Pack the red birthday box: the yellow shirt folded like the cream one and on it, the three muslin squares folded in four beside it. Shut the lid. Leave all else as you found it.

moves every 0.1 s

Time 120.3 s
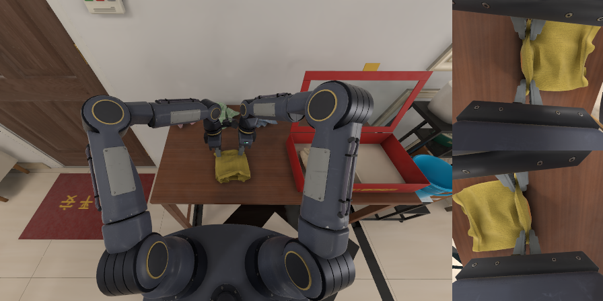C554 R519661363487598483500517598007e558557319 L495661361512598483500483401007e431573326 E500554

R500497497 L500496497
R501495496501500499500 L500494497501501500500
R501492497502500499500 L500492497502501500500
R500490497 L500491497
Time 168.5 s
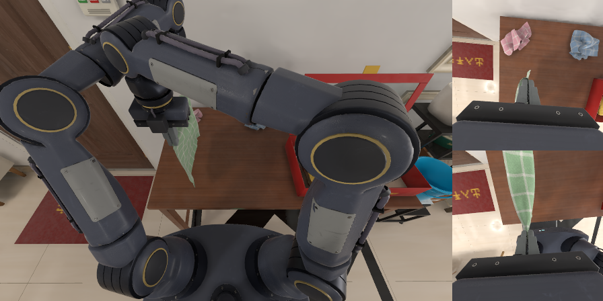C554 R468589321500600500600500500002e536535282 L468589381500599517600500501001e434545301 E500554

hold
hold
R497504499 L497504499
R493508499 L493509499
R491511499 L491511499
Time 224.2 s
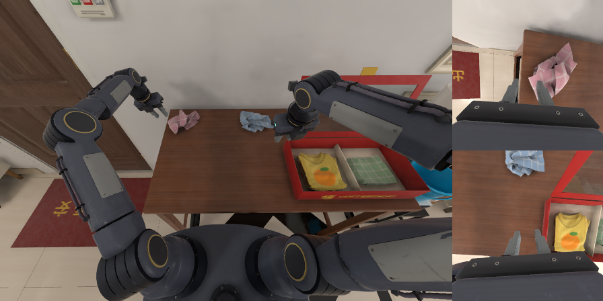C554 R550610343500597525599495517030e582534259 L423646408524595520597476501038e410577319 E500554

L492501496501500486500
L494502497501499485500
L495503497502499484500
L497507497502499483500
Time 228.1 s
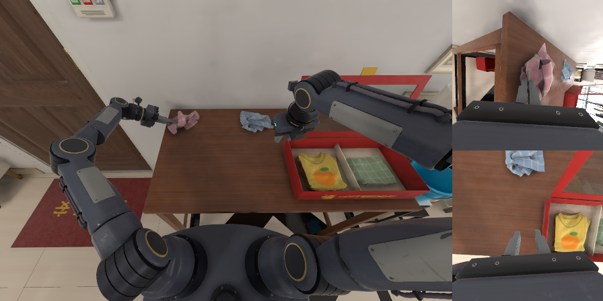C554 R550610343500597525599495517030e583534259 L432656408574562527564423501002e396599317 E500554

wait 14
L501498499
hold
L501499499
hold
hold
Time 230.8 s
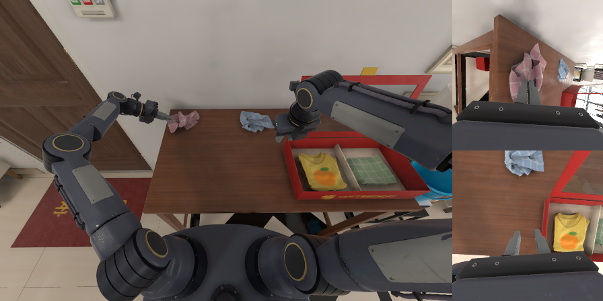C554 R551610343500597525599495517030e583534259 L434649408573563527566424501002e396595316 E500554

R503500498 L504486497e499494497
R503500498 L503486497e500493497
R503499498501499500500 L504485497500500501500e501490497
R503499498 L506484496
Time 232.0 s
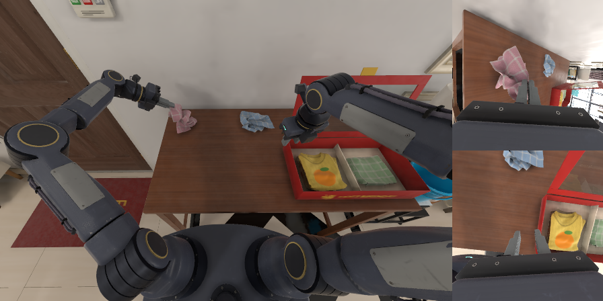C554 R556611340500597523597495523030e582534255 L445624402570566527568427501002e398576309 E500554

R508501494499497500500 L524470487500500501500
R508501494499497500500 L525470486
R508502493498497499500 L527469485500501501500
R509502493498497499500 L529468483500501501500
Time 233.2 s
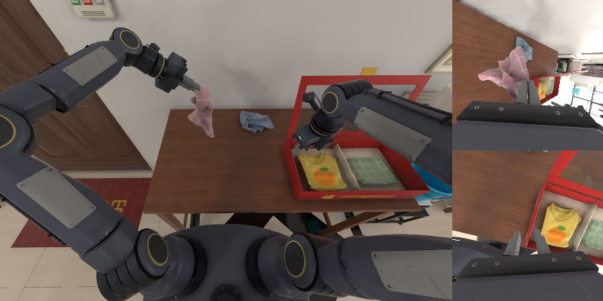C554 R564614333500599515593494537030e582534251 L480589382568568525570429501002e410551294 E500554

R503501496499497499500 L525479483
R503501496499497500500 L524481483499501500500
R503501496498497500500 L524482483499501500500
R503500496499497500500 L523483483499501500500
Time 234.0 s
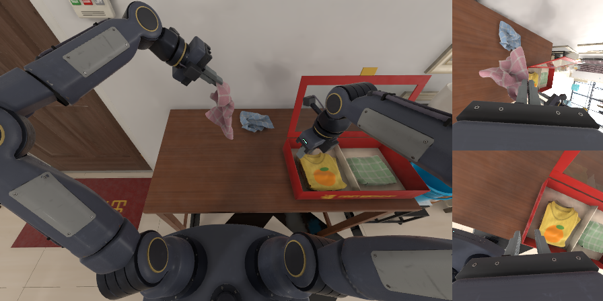C554 R566615331500599512589495545030e581534250 L499575369569569521571429502002e418544290 E500554

R502500497499498500500 L517489486500501500500
R502500497499498500500 L516490487500501500500
R501500498499499499500 L515490488499501500500
R501500498499499499500 L515490489
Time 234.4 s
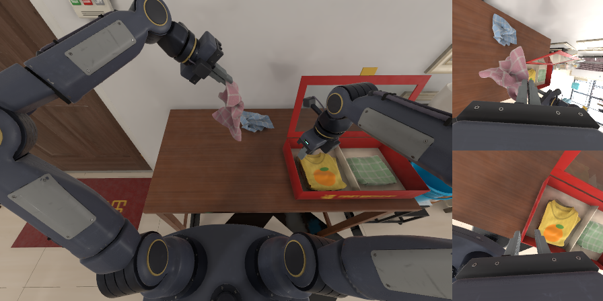C554 R567615330500599510588495547030e581534250 L506571364569570519571429501002e421543289 E500554

R501500498499498500500 L513492489
R501500498 L512493489
R500500498500499500500 L512493490500501500500
R500500498500499500500 L512493491
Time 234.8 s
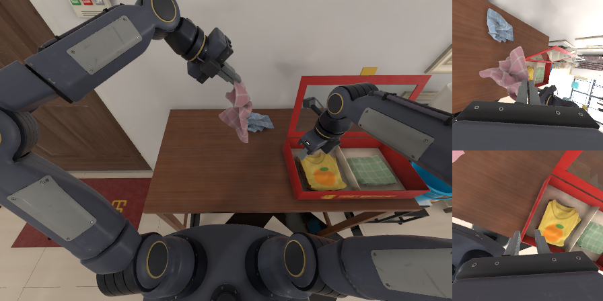C554 R567615330500600510587496549030e581534251 L512568360569570519571430501002e423541289 E500554

R501500498499499500500 L511494491
R501500498499499500500 L509495491499500500500
L506496494
hold
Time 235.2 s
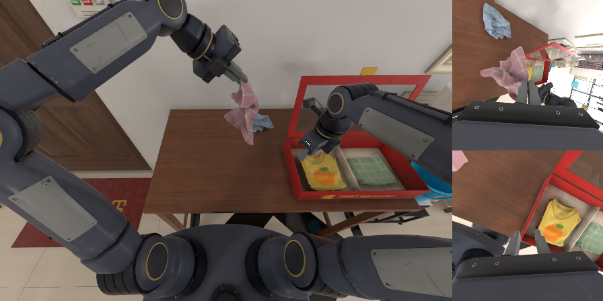C554 R568615330499600509586496550030e581534251 L515566357569570518571430502002e424541289 E500554

hold
hold
hold
hold
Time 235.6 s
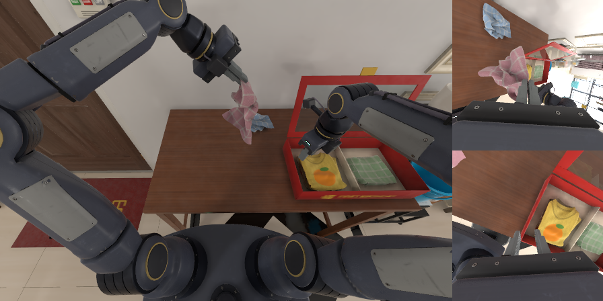C554 R568615330499600509586496550030e581534251 L515566357569570518571430502002e424541289 E500554

R499499499 L499500499
hold
hold
hold
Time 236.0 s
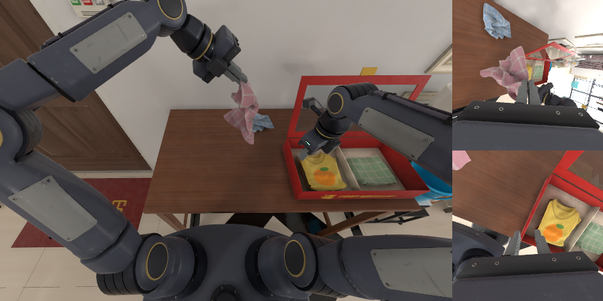C554 R568615330500600509586496550030e581534251 L515566357569570518571430502002e424541289 E500554

hold
hold
hold
hold
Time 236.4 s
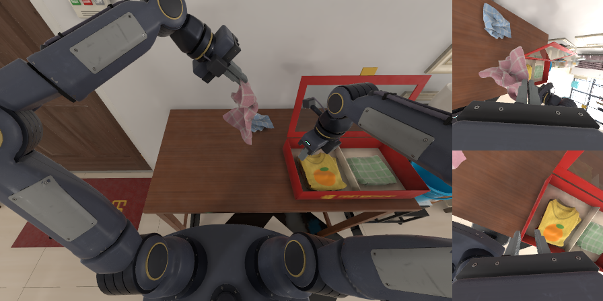C554 R568615330499600509586496550030e581534251 L515566357569570518571430502002e424541289 E500554

hold
hold
hold
hold
hold
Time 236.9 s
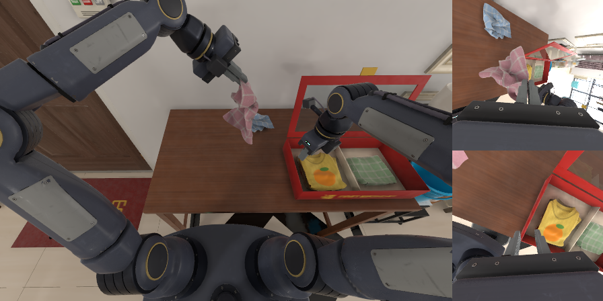C554 R568615330499600509586496550030e581534251 L515566357569570518571430502002e424541289 E500554

hold
hold
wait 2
L502505498e498503503
L506511497
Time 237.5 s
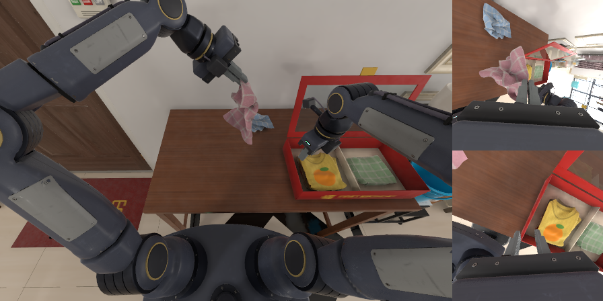C554 R568615330499600509586496550030e581534251 L515567357569570518571430501002e424541289 E500554

L507514497500501500500
L507513496
L506514497
L506516497
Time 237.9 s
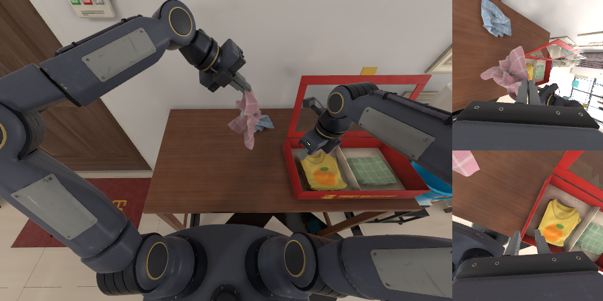C554 R568615330499600509586496550030e581534251 L519573356569570517571430501002e424542290 E500554

L505517497
L505519496500501499500
L505521496499501499500
L504522496
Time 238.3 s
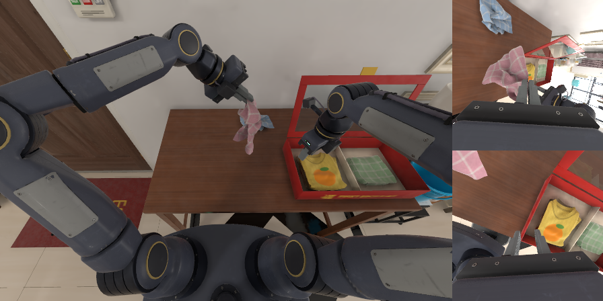C554 R568615330499600509586496550030e581534251 L521581355570570517570429500002e423542292 E500554

L503523497
L502525497500501500500
L501527497
L499529496499501501500
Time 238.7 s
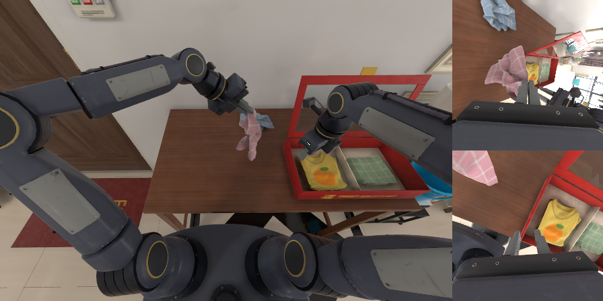C554 R568615330499600509586496550030e581534251 L522593354570570515570429500002e423544294 E500554

L495531496499501502500
L490533497499502502500
L486534497498502502500
L482534497498502502500e489510508
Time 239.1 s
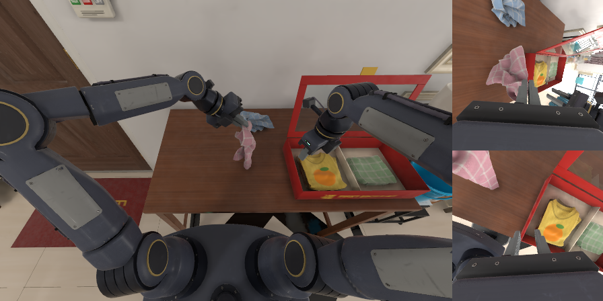C554 R568615330499600509586496550030e581534251 L519607353569572512572431500002e421547297 E500554

L479533497498502503500e488510507
L478531498498501503500e488510505
L476529498498501503500e488509503
L474528497498502503500
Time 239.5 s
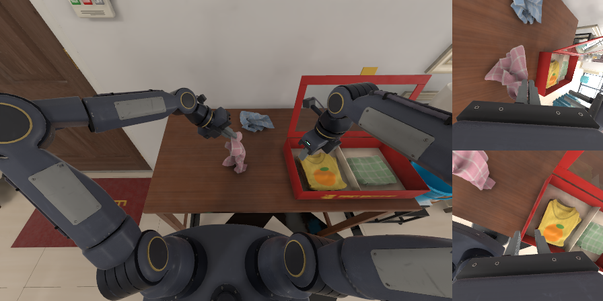C554 R568615330499600509586496550030e581534251 L511620353567574509574433501002e415551299 E500554

L472526497498502502500
L469525497498502502500
L468523498498502503500
L468523498498502503500
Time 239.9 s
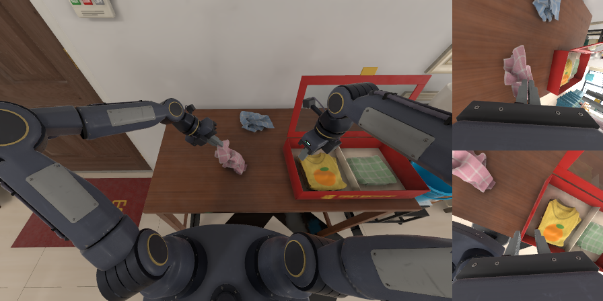C554 R568615330499600509586496550030e581534251 L496632352564577504577436500002e409555299 E500554

R500500499 L469521498498502502500
L469520498498501502500
L472518498499501502500
L474518497500501502500
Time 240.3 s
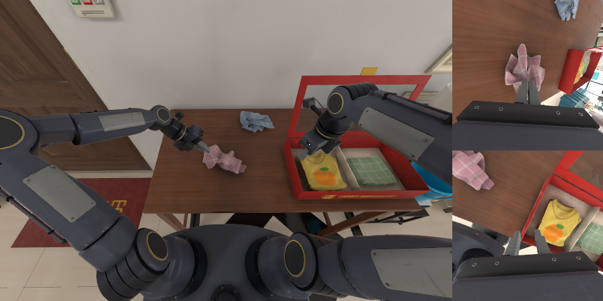C554 R568615330499600509586496550030e582534251 L485640352562578501578438501002e404558297 E500554

L475516498500500502500
L476514498500500502500
L478513499500500502500
L479512499
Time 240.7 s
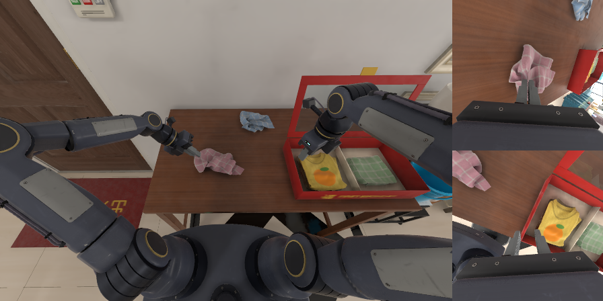C554 R568615330500600509586496550030e582534251 L473648351560580501580440500002e400561295 E500554

L481511498500500501500
L482510498500500502500
L483509498
L484508499e492506496
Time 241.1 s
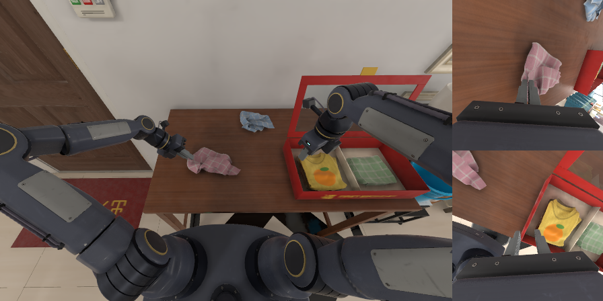C554 R568615330500600509586496550030e582534251 L465653350559581500581441500002e397562294 E500554

L486507499e492507497
L487506498500500501500e494504497
L487506498
L489505498500500501500
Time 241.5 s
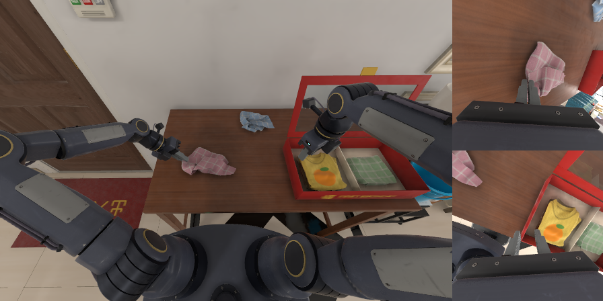C554 R568615330500600509586496550030e582534251 L459656350558581501581442500002e394565292 E500554

L493503499
hold
hold
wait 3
L501499500
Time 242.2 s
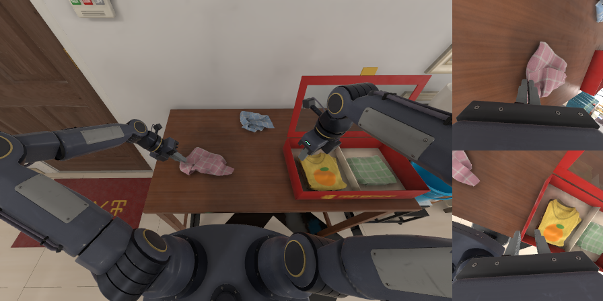C554 R568615330500600509586496550030e582534251 L457657350558582500582442500002e394565292 E500554

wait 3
L500499499500500500533
hold
hold
R499500499
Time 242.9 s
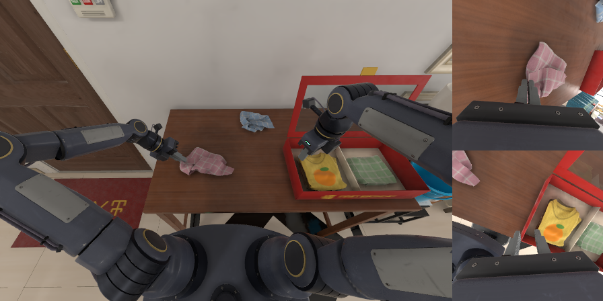C554 R568615330500600509586496550030e582534251 L458657350558582500582442500002e394565292 E500554

hold
R499500500 L499499499
R498500500500501500500
R497500500 L498498499
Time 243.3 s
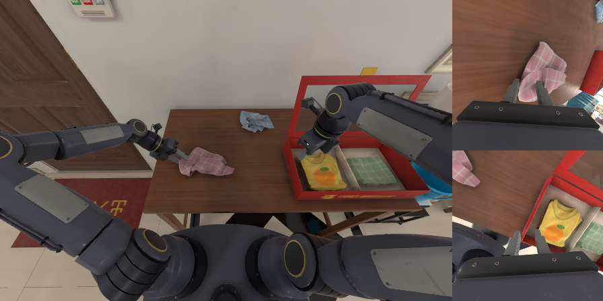C554 R567616330500600509587496549030e582534251 L457657350558582500582442500035e394565292 E500554

R497500500 L498498499
R496500500 L498498499
R495501500501501500500 L498497500
R494501500 L497497500
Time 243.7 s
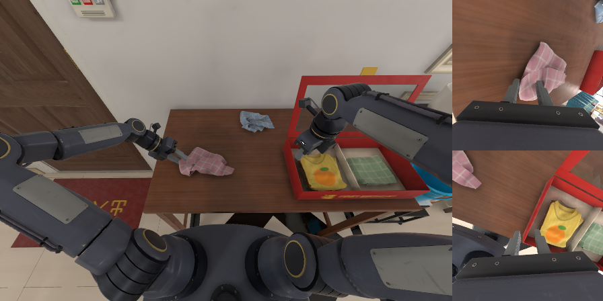C554 R565616330500600509587496549030e582534252 L456656350558582500582442501035e394565291 E500554

R493501500500501500500 L497497499500499501500
R491502501500502500500 L496496499
R487504502499504500500 L495494499500500503500
R481506502499506500500 L493491499500500504500
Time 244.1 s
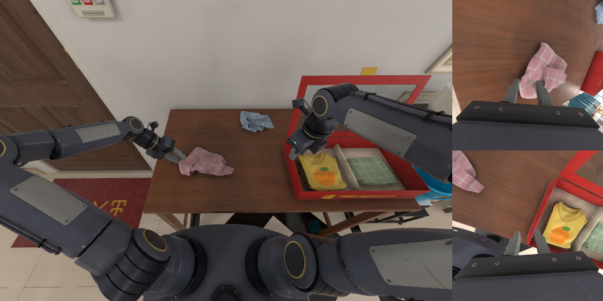C554 R560617331500600508589496545030e582534255 L454654350555584501584445501035e394563290 E500554

R473508503499507500500 L492488499500500505500
R466511504498507501500 L491486499500500506500
R461514505498507501500 L491484499500500506500
R459515506499507501500 L491483499500500506500
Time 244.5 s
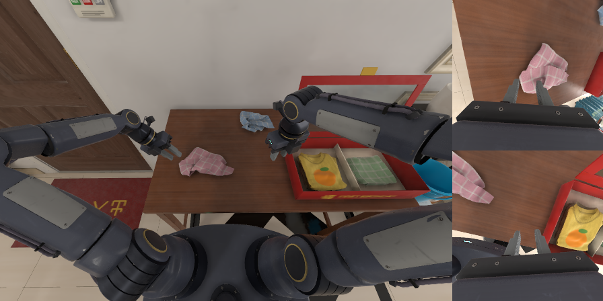C554 R545623333501600505594497535030e582534266 L450648350548588501588452502035e398557287 E500554

R460515505499507501500 L491483499500500506500
R464515505498508501500 L493485499500500506500
R468516505499508501500 L495487499500500505500
R472516506499507501500 L496488499500500505500
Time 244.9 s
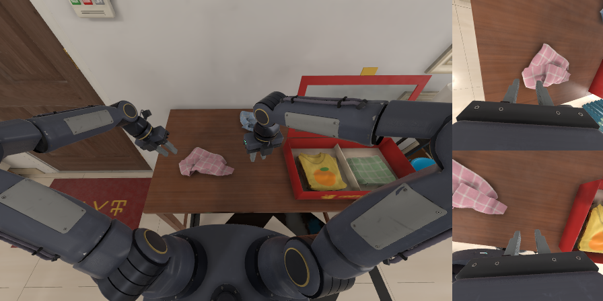C554 R529630336501600503597499524030e578536281 L447642350540591501591460502035e402552284 E500554

R475515505499507500500 L497489499500500505500
R477515505500507500500 L497490500500500505500
R479515504500506501500 L497491500500501504500
R481515504500506501500 L498491500500500504500
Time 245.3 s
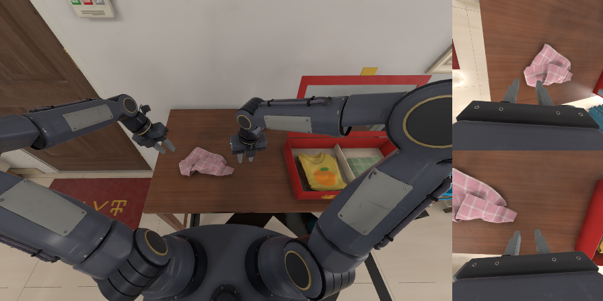C554 R521636338501600502599499516030e572539292 L446638350535594501594465501035e405549282 E500554

R483514504500505500500 L499492499500500504500
R485513504499505500500 L500493500500500503500
R487512504499504501500 L500493500500500503500
R488512504500504501500 L499494500500500503500
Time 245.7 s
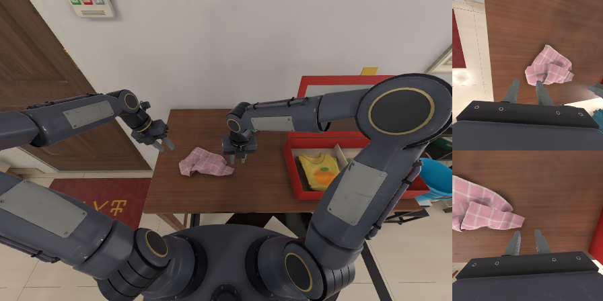C554 R513643340500600501600500507030e566542299 L445635350529596501596471501035e407547282 E500554

R489511502500504500500 L500495499500500502500
R490510502500503500500 L500495499500500502500
R491509503500503500500 L500495499500500502500
R492508502500503500500 L501496500500500502500
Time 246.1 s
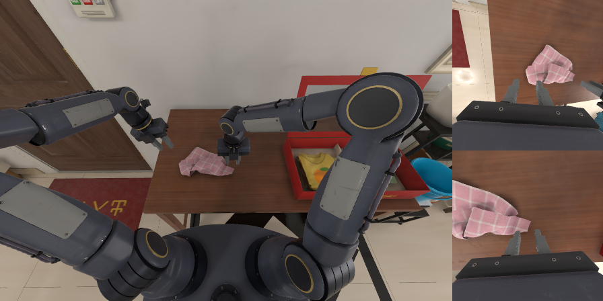C554 R509647342501600500600499502030e562544304 L445633351527596500596473501035e408546281 E500554

R495505500
L501498499
hold
hold
R501499500
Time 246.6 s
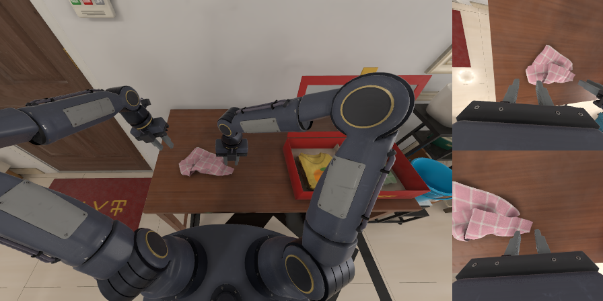C554 R508648342501600500600499501030e560545305 L445633351526597500597474501035e408546281 E500554

hold
R501501499500502501500
R500504499500504501500
R499508500500507500500
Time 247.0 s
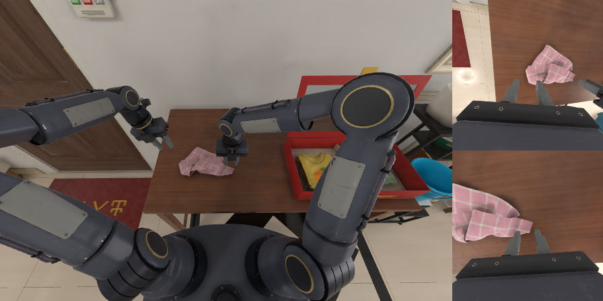C554 R508649342500600500600500498030e560545305 L445633351526597500597474501035e408546281 E500554

R498511501500510500500
R497514501500513500500
R497516500500515500500e493507509
R497516500500514501500e493507509
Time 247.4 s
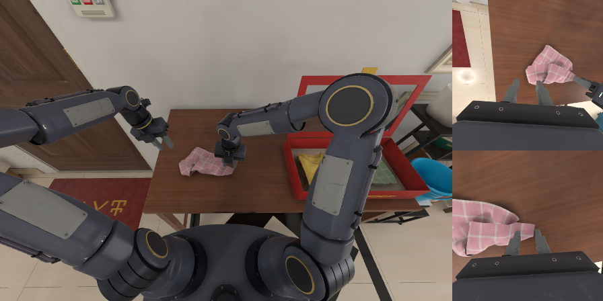C554 R506655343500600500598499480030e557547308 L445633351526597500597474501035e408546281 E500554

R498515501500513501500e492505507
R498512500500511500500e492504505
R498509500501509500500
R500505500501506500500
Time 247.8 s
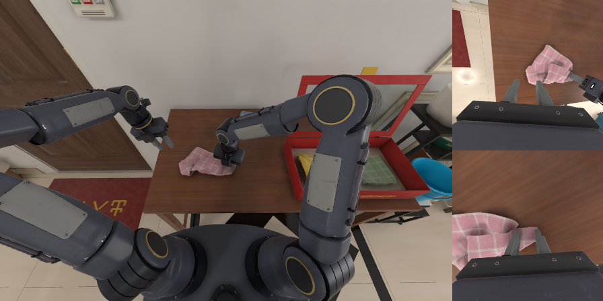C554 R505660343500600500593500464030e553549310 L445633351526597500597474501035e408546281 E500554

hold
R501500499
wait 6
R501500499
R501501500
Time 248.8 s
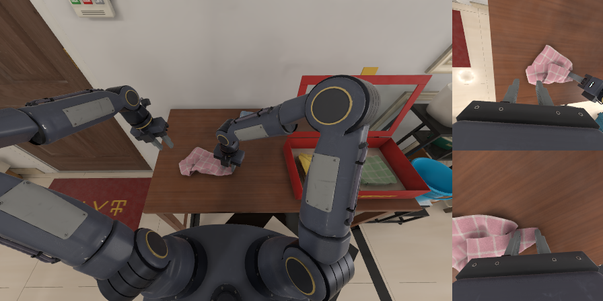C554 R505661343500600500592500462030e553549311 L445633351526597500597474501035e408546281 E500554

R501502500
R501502499
R501502499
R501502499
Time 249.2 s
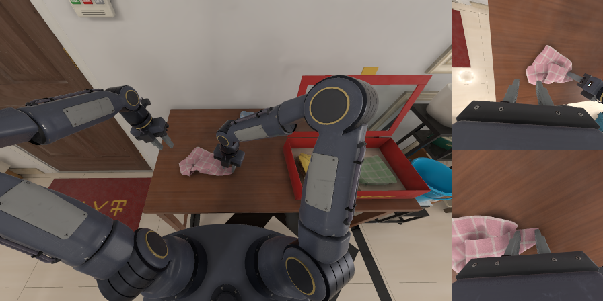C554 R506662343500600500593500462030e553549311 L445633351526597500597474501035e408546281 E500554

R501503499
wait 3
R501502499499500500491
R500502499
hold
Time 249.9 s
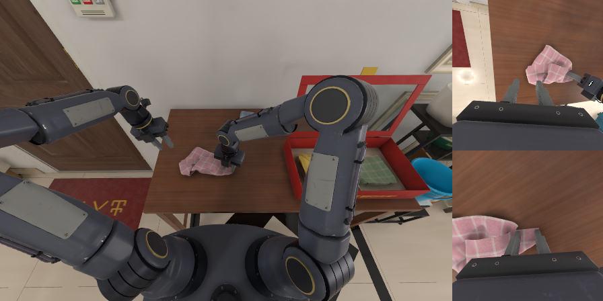C554 R505662343499600500592501462027e553550312 L445633351526597500597474501035e408546281 E500554

R499502500
R500502499500500499491
R500502499
R500502499500500500495
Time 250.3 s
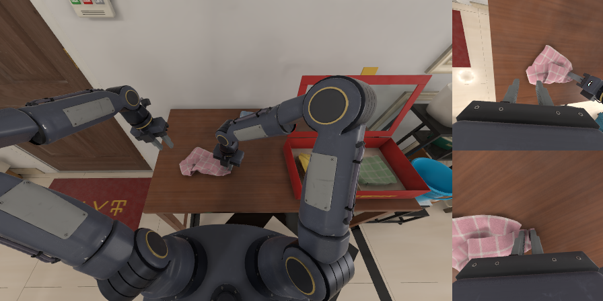C554 R505662344499600500592501462012e552550312 L445633351526597500597474501035e408546281 E500554

hold
R500502499500500499497
R500502500
hold
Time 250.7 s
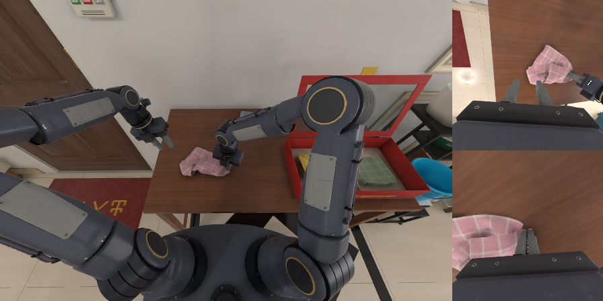C554 R504662344500600500592500462002e552550312 L445633351526597500597474501035e408546281 E500554

hold
R500502499
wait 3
R500496500500500501500 L498499499
R499490500500499503500 L497499498
